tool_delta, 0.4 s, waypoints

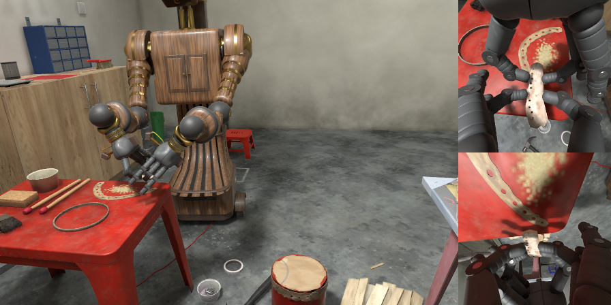R -309 426 993, 44 90 -3, 17 -5 98, 18, tips 0 -23 129, 23 78 145, 0 13 132, -23 79 145. L -292 429 985, -70 71 7, 16 6 99, 21, tips 0 21 129, 23 -81 144, 0 -18 131, -23 -81 144. Camera 980, -2 34 94, 100 5 0

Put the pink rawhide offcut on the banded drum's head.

R498500501500500500511t500493500i500500500m500506499r500500500 L499501498501498500485t500493497i500503501m500513493r500503501
